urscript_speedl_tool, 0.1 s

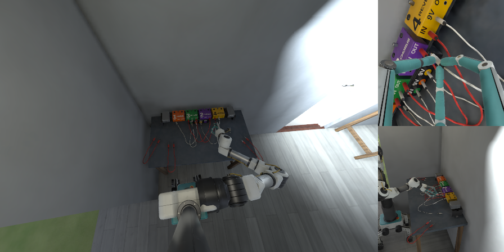R 240 1058 561, -8 64 76, 6 77 -64, 9, tips 0 -18 200, 8 1 197, -6 1 196. Base. Camera 1188, -1 88 47, 100 1 0

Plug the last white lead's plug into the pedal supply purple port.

speedl(in_tool([-0.213, -0.039, 0.094, 0.02, 0.05, 0.04]), a=5)
rq_move(246)
set_thumb([0.000, 0.000, 0.000])
set_index([0.000, 0.000, 0.000])
set_middle([0.000, 0.000, 0.000])
set_base([0.000, 0.000, 0.00])
